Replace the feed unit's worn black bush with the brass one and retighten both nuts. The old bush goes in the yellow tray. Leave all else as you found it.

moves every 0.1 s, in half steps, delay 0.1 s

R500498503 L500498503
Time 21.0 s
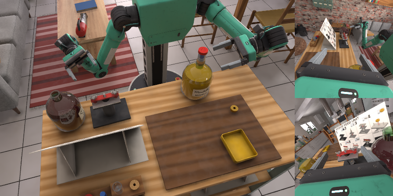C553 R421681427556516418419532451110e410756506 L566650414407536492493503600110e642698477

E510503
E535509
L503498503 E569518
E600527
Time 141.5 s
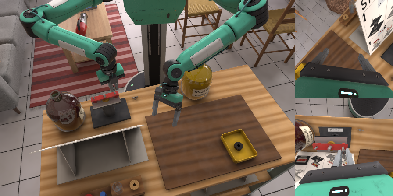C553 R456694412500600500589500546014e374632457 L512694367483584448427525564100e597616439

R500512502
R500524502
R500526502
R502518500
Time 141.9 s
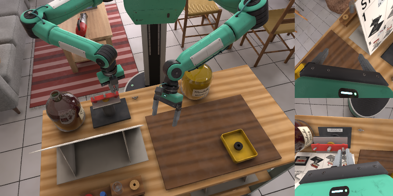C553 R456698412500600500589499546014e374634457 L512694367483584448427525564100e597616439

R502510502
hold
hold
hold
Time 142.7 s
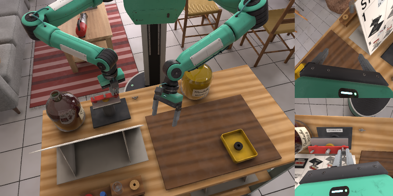C553 R455701411500600500592500538014e374635457 L512694367483584448427525564100e597616439

R505502503500590500500
R505502503500610500500e502504498
R505502503498620498500
R505502503498622498500
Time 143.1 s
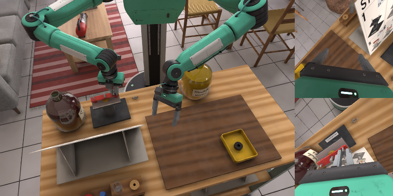C553 R455701411500600500594500465014e374636457 L512694367483584448427525564100e597616439

R505502503500622498500e503504497
R507502503500622498500
R507502503500620498500
R507502503500622498500
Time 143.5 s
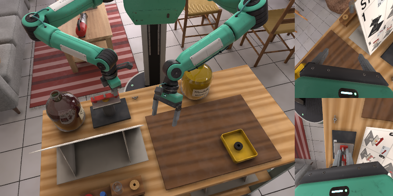C553 R455701412500600500532501405014e374637457 L512693367483584448427525564100e597616439

R507502503498622498500
R508502500498622498500e503506497
R508502500498622498500e503504497
R508502500498622498500e503506497
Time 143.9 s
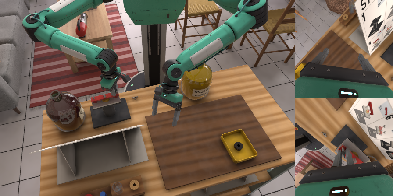C553 R455701412499600501446500416014e374638457 L512693367483584448427525564100e597616439

R508502500498620498500e505512497
R506502499498622498500e500508500
R506502499498622498500
R506502499498622498500
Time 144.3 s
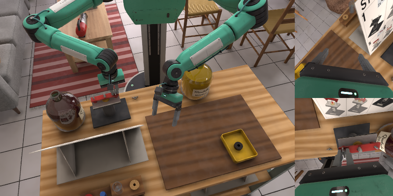C553 R455702412500600501401500489014e374639457 L512693367483584448427525564100e597616439

R506502499498622498500
R506502499498622500500
R504502499498622500500e503506497
R504502499498618500500
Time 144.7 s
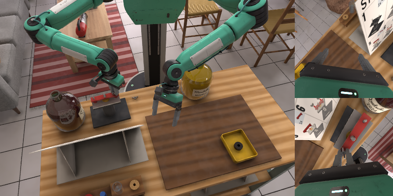C553 R456702412500600501429499571014e374641457 L512694367483584448427525564100e597616439

R504502499498602500500
R504502499498572500528
R504502499498496500500
R502498502500422500500e502492498
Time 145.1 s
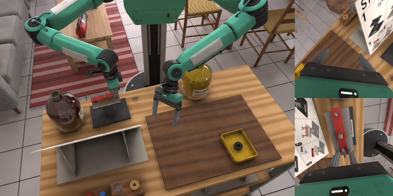C553 R456702411500600500465500594042e375642457 L512694367483584448427525564100e597616439

R501496504500386500500
R500494502500380500500
R500496502500380500500
R500496502500378500500
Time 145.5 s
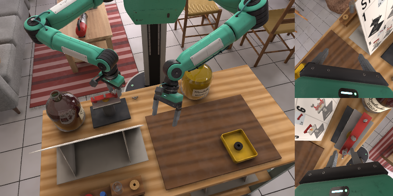C553 R456702412500600500406500534042e374640457 L512693367483584448427525564100e597616439

R500498502500378500500e502492498
R500496502500378502500
R502496502500378502500
R503496503500380500500
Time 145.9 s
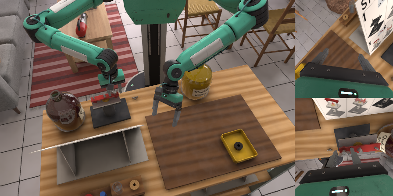C553 R456701412500600500415500448042e375639457 L512694367483584448427525564100e597616439

R500496502500378500500e502490498
R500496502500378500500
R502496502500380500500
R503496503500380500496
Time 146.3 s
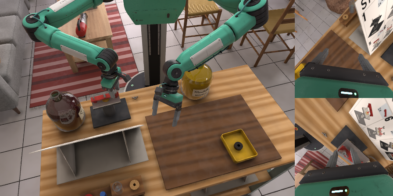C553 R456701412500600500487500401042e374637457 L512694367483584448427525564100e597616439

R500496502500378502500
R500498502500396502462
R502498502500478500500e507498494
R503498503500568500500
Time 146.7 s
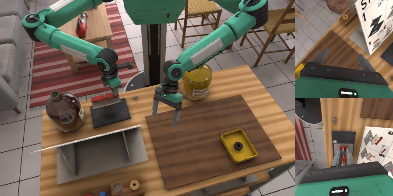C553 R456701412500600500546500411014e374637457 L512693367483584448427525564100e597616439

R502498500500612500500
R502498502500622498500e500504500
R502498502498624498500
R502498502498622500500
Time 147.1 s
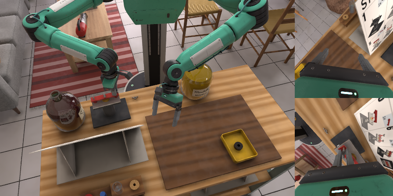C553 R456701412500600500463500407014e374637457 L512694367483584448427525564100e597616439

R502498502498622500500
R502498502498622500500e503504497
R503498503498622500500
R503498503498620500500
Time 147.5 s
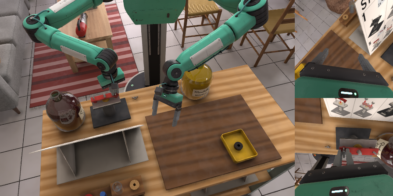C553 R455701412500600500404500472014e374639457 L512693367483584448427525564100e597615439

R505498503498620500500e502502498
R505498503498622500500
R505498503498622500500
R505498503500620498500
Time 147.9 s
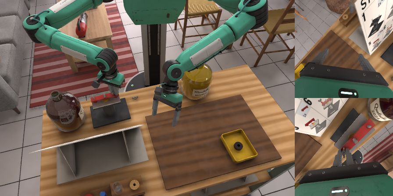C553 R455701412499600500418500557014e374640457 L512694367483584448427525564100e597616439

R505498503500622498500
R507498503500612498500e503504497
R507498503500570498500
R507498503498526500500
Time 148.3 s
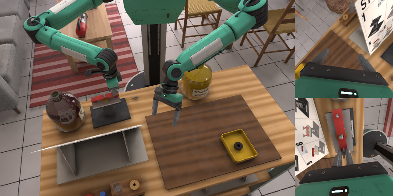C553 R455701412500600500479500598014e374640457 L512693367483584448427525564100e597616439

hold
R507498503500500498500
hold
hold
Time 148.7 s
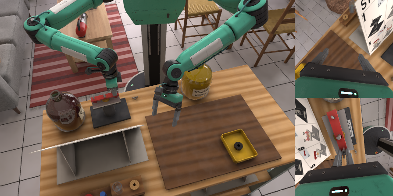C553 R455701412500600500481500598014e374641457 L512694367483584448427525564100e597616439

R507498503500450500528
R507498503500400500500
R504498501500378500500
R500498502502378500500
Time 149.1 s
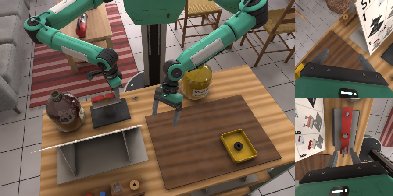C553 R456701412500600500430500572042e374640457 L512694367483584448427525564100e597616439

R498498502502378500500e502492498
R500498502500378500500
R500498502500380500500
R502498502500380500500
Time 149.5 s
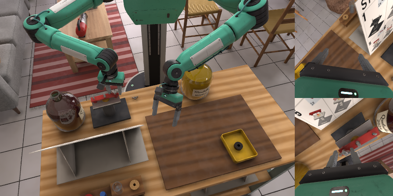C553 R456701412500600500400500490042e374639457 L512694367483584448427525564100e597616439

R500498502500378500500e502490498
R500498502500378500500
R500498502500378500500
R502496502500378500500
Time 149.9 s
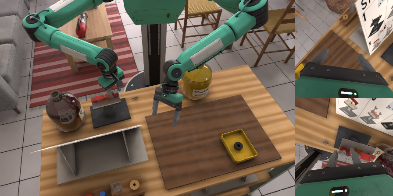C553 R455701412500600500446500416042e374638457 L512694367483584448427525564100e597616439

R500496502500380502500
R501498504500380502496e505490495
R503498503500378500500
R502498502500394500463
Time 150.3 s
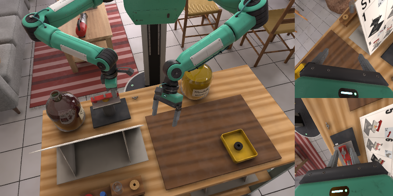C553 R456701412500600500532500405038e374636457 L512694367483584448427525564100e597616439

R500498502500478500500
R500498502500568500500
R500498500500614500500
R500498500500622500500e503504497
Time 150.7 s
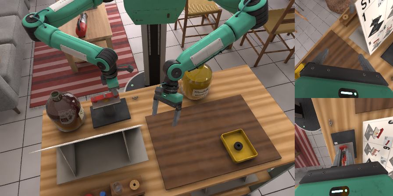C553 R455701412500600500507500400014e374637457 L512694367483584448427525564100e597616439

R500498502498622500500
R500498502498622500500
R500498502498622498500e500504500
R500498502498622498500
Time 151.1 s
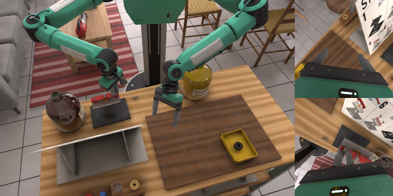C553 R455701412500600500427500432014e374638457 L512694367483584448427525564100e597616439

R500498502498622500500
R502498502500622500500
R502498502500622500500e502502498
R502498502500622500500
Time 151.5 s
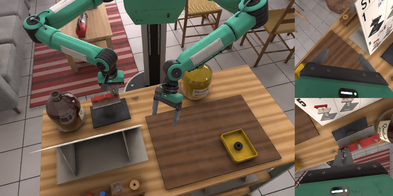C553 R455701412500600500401500516014e374639457 L512694367483584448427525564100e597616439

R502498502498622500500
R502498502498622500500
R502498502498622498500e505506497
R502498502500606498528
